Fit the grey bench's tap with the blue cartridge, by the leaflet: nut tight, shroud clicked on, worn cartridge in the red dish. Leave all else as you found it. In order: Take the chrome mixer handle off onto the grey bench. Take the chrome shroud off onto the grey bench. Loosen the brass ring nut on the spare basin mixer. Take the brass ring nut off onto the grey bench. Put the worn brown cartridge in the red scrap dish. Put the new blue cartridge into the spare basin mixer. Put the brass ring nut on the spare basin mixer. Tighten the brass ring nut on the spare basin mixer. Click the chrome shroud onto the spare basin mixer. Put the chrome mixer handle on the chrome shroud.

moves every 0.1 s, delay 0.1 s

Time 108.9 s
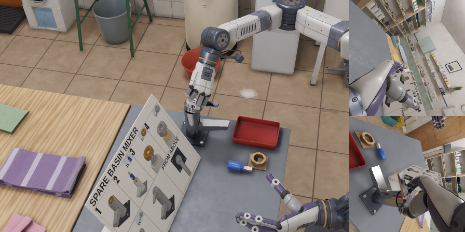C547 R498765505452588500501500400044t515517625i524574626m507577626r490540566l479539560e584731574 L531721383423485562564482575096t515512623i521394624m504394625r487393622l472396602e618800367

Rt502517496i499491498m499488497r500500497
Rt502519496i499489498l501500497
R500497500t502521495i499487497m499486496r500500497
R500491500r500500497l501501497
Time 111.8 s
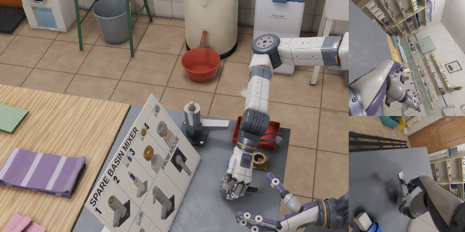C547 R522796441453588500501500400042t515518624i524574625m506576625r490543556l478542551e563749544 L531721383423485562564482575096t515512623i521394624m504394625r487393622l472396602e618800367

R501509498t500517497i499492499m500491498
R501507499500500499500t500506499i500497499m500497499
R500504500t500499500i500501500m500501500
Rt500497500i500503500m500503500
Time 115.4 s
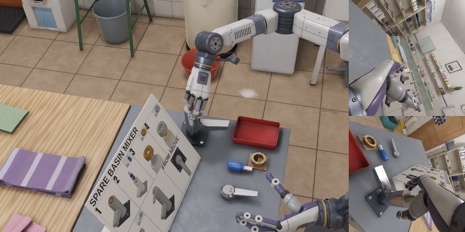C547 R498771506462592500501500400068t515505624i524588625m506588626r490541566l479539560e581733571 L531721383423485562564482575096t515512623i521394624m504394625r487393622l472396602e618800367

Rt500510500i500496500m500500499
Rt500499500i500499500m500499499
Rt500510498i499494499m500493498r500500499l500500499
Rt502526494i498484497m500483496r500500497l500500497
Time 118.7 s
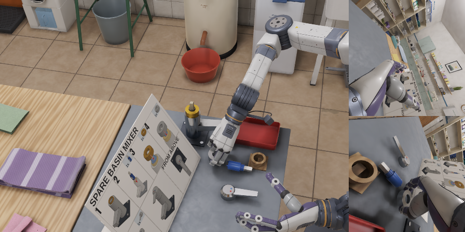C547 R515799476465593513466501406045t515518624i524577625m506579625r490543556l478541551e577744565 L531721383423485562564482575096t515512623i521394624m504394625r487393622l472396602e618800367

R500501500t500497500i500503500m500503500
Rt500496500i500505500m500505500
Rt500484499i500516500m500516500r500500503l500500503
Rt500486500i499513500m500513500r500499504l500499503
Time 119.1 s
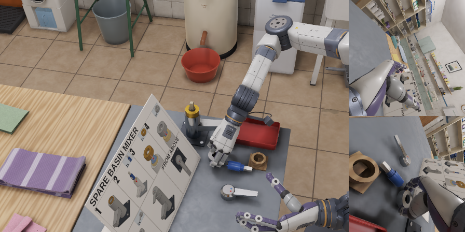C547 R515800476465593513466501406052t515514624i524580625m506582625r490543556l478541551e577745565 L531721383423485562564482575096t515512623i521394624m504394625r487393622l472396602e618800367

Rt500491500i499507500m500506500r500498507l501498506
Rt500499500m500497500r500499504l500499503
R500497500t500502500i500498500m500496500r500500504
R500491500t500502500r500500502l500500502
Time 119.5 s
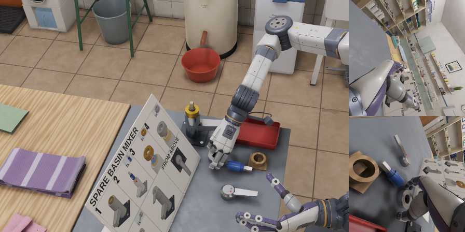C547 R515800476465593513466501406075t515502624i524591625m506592626r490541562l478540556e577745565 L531721383423485562564482575096t515512623i521394624m504394625r487393622l472396602e618800367

R500483500499501500500r500500502
R499475501498504499500r500500502
R497467503497508497500t500505500i500498500m500498499r500499502l501499502e498485503
R495461506497512496500t501520499i499491500m500491499r500499500l501500500
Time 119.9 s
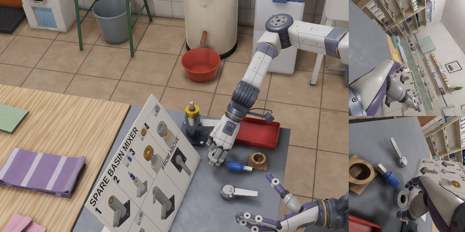C547 R515794476465593513464500407072t515503624i524590625m506590626r490541564l478540558e577743565 L531721383423485562564482575096t515512623i521394624m504394625r487393622l472396602e618800367

R492458510496515495500t500508500i500496500m500497499r500499501l501500501
R490459513495517494500t501523498i499487500m500488499r500500498l500500499
R488462516494517494500t499492500i501501500m500501501r500500501l500500501
R487465517495517494500
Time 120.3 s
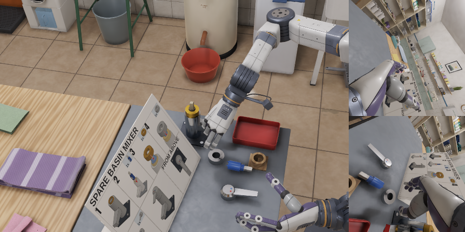C547 R513779480474596513447497415051t516517624i523583625m506584624r490540565l479539558e577736567 L531721383423485562564482575096t515512623i521394624m504394625r487393622l472396602e617800367

R486467519495518494500
R485469520495518495500i500503500
R484471522495518495500
R482473524495517494500e501485503
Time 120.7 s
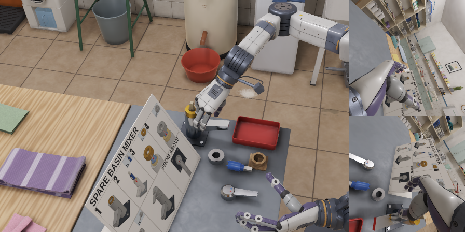C547 R508765488484598511428496431061t515509624i524585625m506585626r490540566l479539559e577732568 L531721383423485562564482575096t515512623i521394624m504394625r487393622l472396602e617800367

R480477527495517494500e500487501
R478482530495517495500
R479494530495517495500
R482510525495515496500
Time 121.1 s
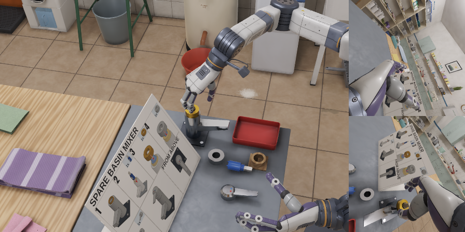C547 R501756498493600506413497450062t515509624i524585626m506585626r490540566l479539559e578727569 L531721383423485562564482575096t515512623i521394624m504394625r487393622l472396602e617800367

R488520516497511496500
R494521508498508497500
R498514502499505499500
R500508500
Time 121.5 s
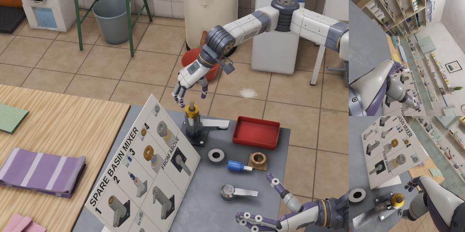C547 R497761506500600501406500466062t515509624i524585626m506585626r490540566l479539559e578729569 L531721384423485562564482575096t515512623i521394624m504394625r487393622l472396602e618800367

R500503500
hold
hold
hold
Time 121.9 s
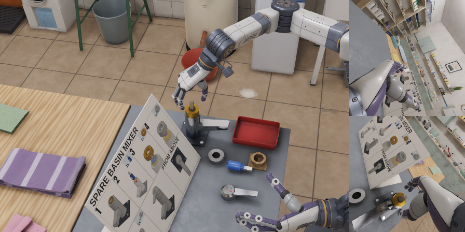C547 R497764506500600501405500468062t515509624i524585626m506585626r490540566l479539559e579730569 L531721383423485562564482575096t515512623i521394624m504394625r487393622l472396602e618800367

R500504500t501504501i500499500m500498500
R500508500t501511500i500496500m500495499r500500498l500500499
R499515499499500499500t501505500i500498500m500498499r500500499l500500501
R499520499t500499500r500500501
R499519499r500500501l500500501
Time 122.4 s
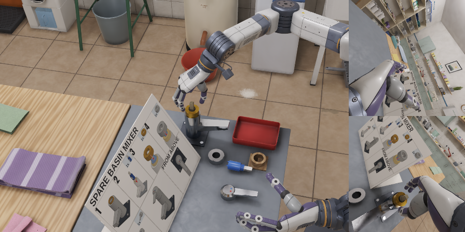C547 R497766506500600500405500468051t516516624i524583626m506581625r490540565l479539559e579731570 L531721383423485562564482575096t515512623i521394624m504394625r487393622l472396602e618800367

R499514500500503500500m500501501
R500508500500520500500
R500503499500539500500e488499488
R500500499500551500500
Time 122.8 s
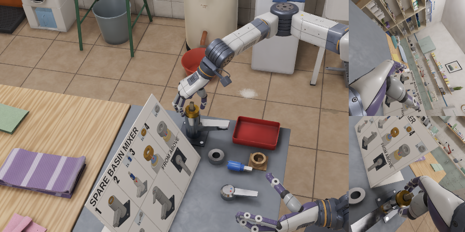C547 R496773506501600500403501477057t515512625i524583626m506583625r490540566l478539560e579734569 L531721384423485562564482575096t515512623i521394624m504394625r487393622l472396602e618800367

R499498499501555500500
R500500500501556500500e470501463
R499500500501557500500
R500500500501556500500e472496458
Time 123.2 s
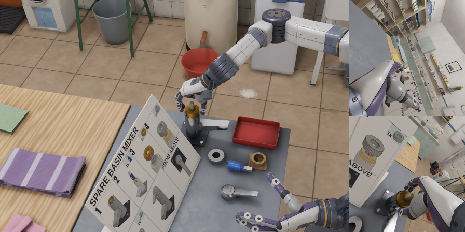C547 R496773505501600499411501546057t515511625i524583626m506583626r490540566l478539560e569734559 L531721383423485562564482575096t515512623i521394624m504394625r487393622l472396602e618800367

R500499499501556499500e473484456
R500499500501556499500e476468458
R500499500501556499500e480457458 Le500500501
R500498501501556499500e484454456
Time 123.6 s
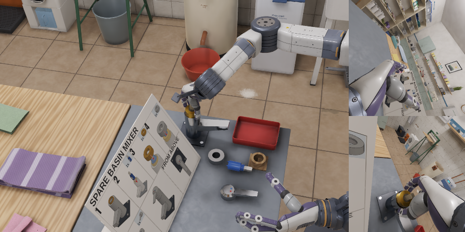C547 R496773505500600499468501595057t515511625i524583626m506583626r490540566l478539560e559729543 L531721383423485562564482575096t515512623i521394624m504394625r487393622l472396602e618800367

R500498501501556500500e488460455
R500498501501556500500e491472455
R500499501501553500500e493483457
R500499500500536500500
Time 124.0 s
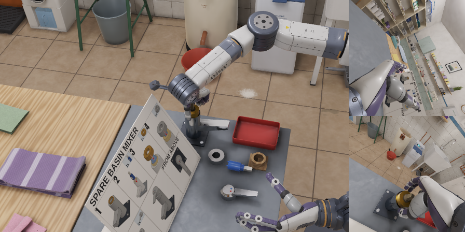C547 R496773505500600500543500590057t515511625i524583626m506583626r490540566l478539560e553713526 L531721383423485562564482575096t515512623i521394624m504394625r487393622l472396602e617800367

R499498500499516500500e499495487
hold
R500500500t500504500i500495500m500495500
Rt500512500i500488500m500488500
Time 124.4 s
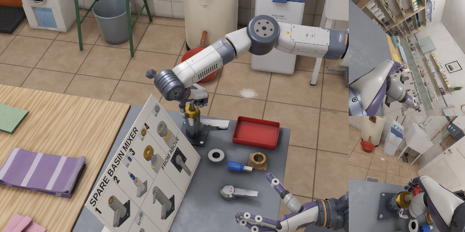C547 R496772505500600500570500572057t515511625i524583626m506583626r490540566l478539560e552711519 L531721384423485562564482575096t515512623i521394624m504394625r487393622l472396602e617800367

Ri500488500m500488500
Rt500503499i500499499m500499499
Rt501515497i499497499m500496498r500500498l501500498
Rt503532491i498489497m500488495r500500497
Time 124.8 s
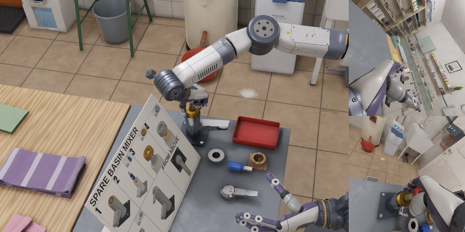C547 R496772505500600499569500572044t515516625i524575625m506575626r490540566l478539560e551711519 L531721383423485562564482575096t515512623i521394624m504394625r487393622l472396602e618800367

R501500501501497500500t504542485i498481496m500481493l501500497
R501499501501480500500r500500497e503485507
R501499502500460500500t504543483i498477494m499477492r500500497l501500497
R501499503500448500500m499478492e511472528
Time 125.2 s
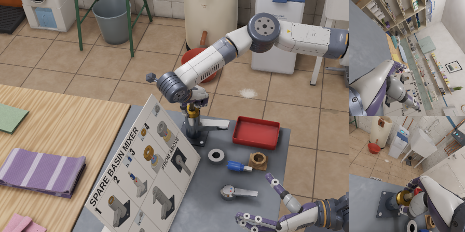C547 R496773504500600500556500583039t517520624i523575625m506573625r490540562l479539557e552709520 L531721383423485562564482575096t515512623i521394624m504394625r487393622l472396602e618800367

R499499504500444500500t500542483m500480493r500500497l500500498
R498499503500443500500t497543483m501482493l500500498
R498499502500442500500t497541484i499479494m501484494r500501497l500500498
R499499502500442500500t499538486i499481495m500485494l500501498
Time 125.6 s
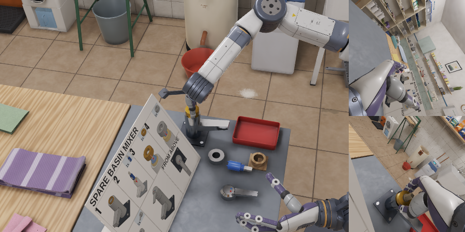C547 R496773505500600499485501599039t516519624i523573625m506572625r490540559l479539554e557700532 L531721383423485562564482575096t515512623i521394624m504394625r487393622l472396602e617800367

R500499501500443500500t501534489i499484496m500486495r500501498l500501498
R500499501500443501500t501531491i499486497m500487496e525497546
R500499501500443501500t501528492i498487497m500488496r499501499l500501499
R501499501500442501500t501527492i498488497m499489496l500501499
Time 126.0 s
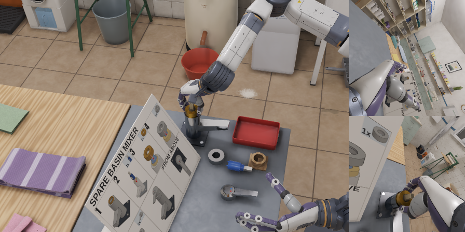C547 R496773505501600500420501560039t514519624i524573625m507573625r491541557l479540552e566698549 L531721383423485562564482575096t515512623i521394624m504394625r487393622l472396602e617800367

R501500501500442500500t501526493r499501499
R501499501500447501500t502530491i498485496m499486495r500501499l500501499
R501499501499453501500t503537487i498480495m500481493r500502499
R500499501499457501500t504542484i498477494m500479492
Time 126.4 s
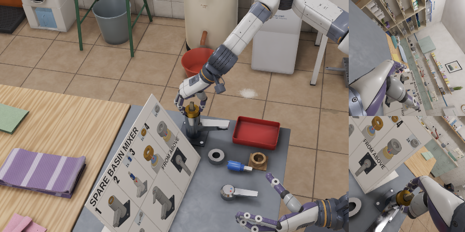C547 R496773505501600500400501490039t515520624i524575625m506574625r490542556l478542551e576702564 L531721383423485562564482575096t515512623i521394624m504394625r487393622l472396602e617800367

R500499501499459500500i498476494m500478492
R500499500499461501500
R500499500499461501500t504540484i497477494m499479492e498531505
R501499500500458501500t504538486i497479495m499480493e492542500
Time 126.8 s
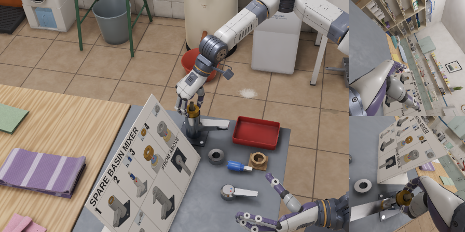C547 R496773505501600500420501440039t514521624i525574625m507574625r490543556l478542551e579708568 L531721383423485562564482575096t515512623i521394624m504394625r487393622l472396602e617800367

R501499500500456500500t504533489i497482495m499483494e488542493
R501499500499451500500t504525493i497486497m499487496r500500499
R501499500499447500500t503521495i498488498m499488497
R501499500499458500500t501510498i499494499m500494498
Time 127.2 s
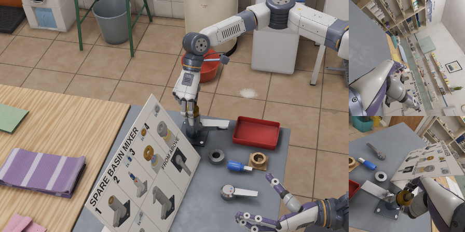C547 R496772505501600500470500405039t514520624i524574625m506574626r490543555l478542551e574722565 L531721383423485562564482575096t515512623i521394624m504394625r487393622l472396602e618800367

R501499500500477500500t499500500i501500500m501500500r500500501
R501499501500492500500t499498500i501502500m501503500
Rt500497500i501504500m501505500
Rt501489500i500511500m500510500r500498502l500499501
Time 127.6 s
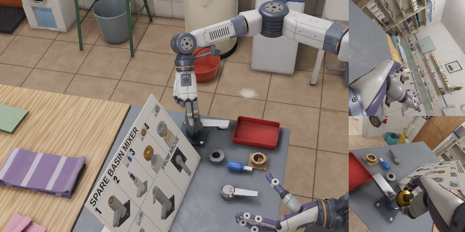C547 R496772505501600499500499400044t513518624i525576625m507577626r490543556l478542551e568725558 L531721383423485562564482575096t515512623i521394624m504394625r487393622l472396602e618800367

Rt501491500m500510499r500499504l501498505
Rt501494500i499504500m499504500r500499503l500498504
R500500500501507500500t501500500r500499506l501498506
R500500500501526500500i499497500m500497500r500499505e515493521
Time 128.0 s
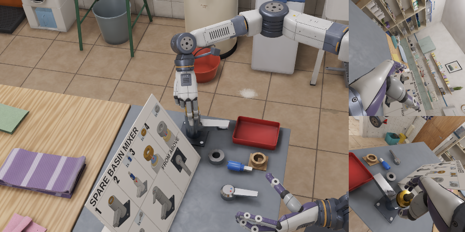C547 R496772505501600500499500400061t514509624i524585625m506585625r490542560l478540555e567725558 L531721383423485562564482575096t515512623i521394624m504394625r487393622l472396602e618800367

R501500500500543500500r500499505l501500504
R501500500500549501500r500500502l500500502e526485529
R501499500499547501500r500500502
R500499499499544501500l500500501e514481513
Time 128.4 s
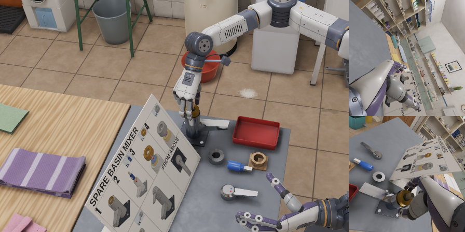C547 R496772506501600501447501415058t515510624i524583625m507583625r490541565l479539559e575721567 L531721384423485562564482575096t515512623i521394624m504394625r487393622l472396602e618800367

R500500499499542500500
R500500499500542500500
R500500500500542500500e498482495
R500499500500542500500
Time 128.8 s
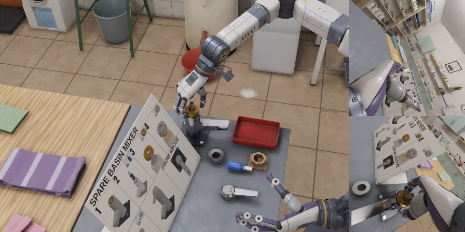C547 R496772505501600500409501458058t515510624i524583625m507583625r490541566l478539560e579715570 L531721383423485562564482575096t515512623i521394624m504394625r487393622l472396602e618800367

R500499499500544500500
R500500499500550500500
R499500500501554500500e474492469
R499500500501557500500
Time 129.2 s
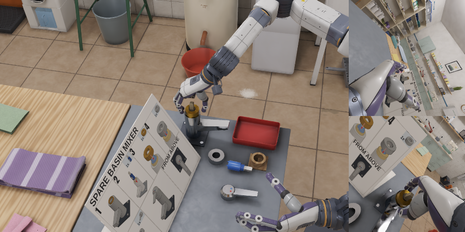C547 R496772505501600499402501519058t515510624i524583625m507583625r490541566l478539560e575710565 L531721384423485562564482575096t515512623i521394624m504394625r487393622l472396602e617800367

R499500500501557500500e471494458
R500501499501557499500
R500501499501557499500
R501501499500557499500e476506453
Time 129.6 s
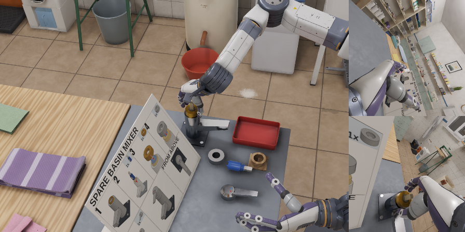C547 R496772505500600499444500583058t515510624i524583625m507583625r490541566l478539560e564708550 L531721383423485562564482575096t515512623i521394624m504394625r487393622l472396602e618800367

R501501500500556499500e481498453
R501501500500557498500e485491451
R501500499500557499500e487494452
R500499499500556499500e490499455
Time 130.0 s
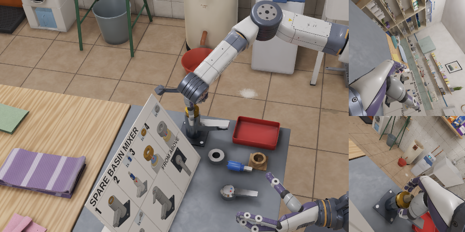C547 R496772506500600499517501598058t515510624i524583625m507583625r490541566l478539560e555708533 L531721383423485562564482575096t515512623i521394624m504394625r487393622l472396602e617800367

R500500499500550499500t500509500i500491500m500490500
R500500500500532500500t500512500i500488500m500488500
R501501500500514500500t500512500i500488500m500488500
R501500501500501500500t500502500i500499500m500500499
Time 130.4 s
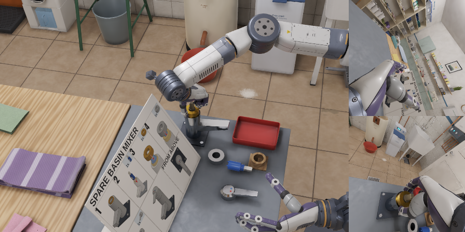C547 R496772505500600500568500573043t515517625i524574626m507574626r490541566l478539560e552710519 L531721383423485562564482575096t515512623i521394624m504394625r487393622l472396602e618800367

R500500500500488500500t502517496i499495498m499494497r500500498l500500498
R500500500500468500500t504534489i498488496m499487494r500500497l501500497e504484514
R500500501500453500500t504544483i498481494m499481493
R501499501500445500500t503541485r500500497l501501497
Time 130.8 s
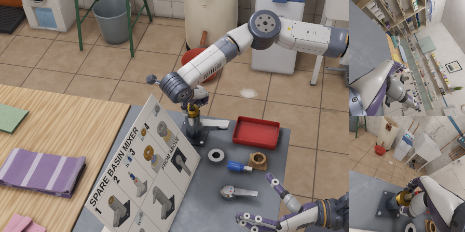C547 R496773505500600500547500588039t517519624i523573625m506574624r490541564l479539558e552708521 L531721383423485562564482575096t515512623i521394624m504394625r487393622l472396602e618800367

R501499502500444500500t502543483i498478494m500478493r500500497e514478535
R501499502500444500500l500500498
R501499502501444500500r500500497l500500498e519484540
R501499502500444500500t501541484i498480495m499480493l500500498
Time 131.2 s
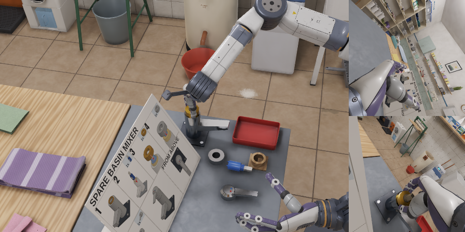C547 R496772505500600499473501596039t517519624i524572625m507573625r490541561l479540555e558699534 L531721383423485562564482575096t515512623i521394624m504394625r487393622l472396602e618800367

R501499502500444500500t500539486i498482496m499482494r500501497l500501498e524493545
R501499502500444500500t500536488i498484496m499483494r500501497l500501498
R502500501500443501500t499533490i497485496m499484495l500501498e527514550
R501500502499444501500t498530491i497486496m500486495r499501498
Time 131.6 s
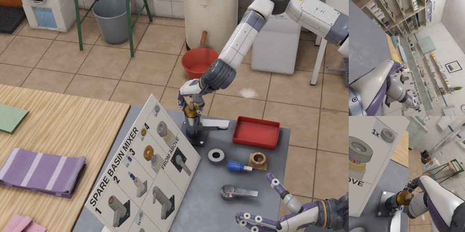C547 R496772505501600500414501551039t517519624i525573625m506573625r490541557l478541552e567697550 L531721383423485562564482575096t515512623i521394624m504394625r487393622l472396602e618800367

R501500502499445500500t498528492i498487497m500486496l500501499
R501499502500451500500t498527492r499501499
R501499502499455501500t499531491i498484496m499483495r500501499
R500499502499459501500t500534489i497482496m499481494e510510513
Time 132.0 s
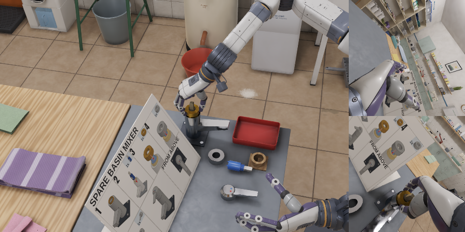C547 R496772505501600501402501482039t516520624i524573625m507574625r490542556l478542551e577703565 L531721383423485562564482575096t515512623i521394624m504394625r487393622l472396602e618800367

R500499502499461501500t501535488i497481495m499480493r500501500
R500499502499461500500e500526506
R499499502499459500500i498481495e494539502
R499499502499457500500e491544497
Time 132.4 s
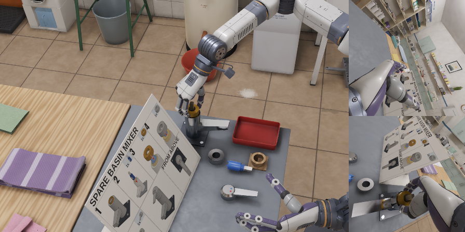C547 R496772505500600501425501434039t515520624i524573625m506574625r490543556l478542551e579709569 L531721383423485562564482575096t515512623i521394624m504394625r487393622l472396602e617800367

R499499502499454500500
R499499502500450500500t500534488i498482495m500481493
R499499501500452500500t500523494i499488497m500487496
R499499501499468500500t500506499i500497499m500497499
